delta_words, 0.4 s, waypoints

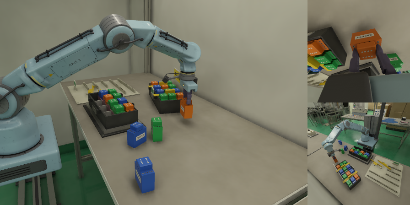R 145 340 895, 0 100 0, 19 0 -98, 35. Base. Camera 441, 0 38 93, 100 -1 0

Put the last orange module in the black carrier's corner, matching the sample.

R left 25 up 81 away 7 ccw 1 close 10 B500500500
